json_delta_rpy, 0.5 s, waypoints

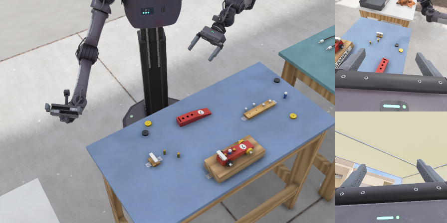R 695 -438 345, 60 10 80, -12 -97 22, 110. L 441 169 330, 54 -70 -46, -79 -61 -1, 110. Base. Camera 1763 -165 1396, -68 9 -73, 16 99 -3

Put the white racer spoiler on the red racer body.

{"right": {"position": {"x": 88.2, "y": 186.0, "z": -42.4}, "rotation": {"roll": 7.0, "pitch": 28.4, "yaw": 37.6}}, "left": {"position": {"x": -0.3, "y": -0.2, "z": 0.1}}, "base": {"forward": -0.1, "left": 0.1, "turn_left": 0.0}}
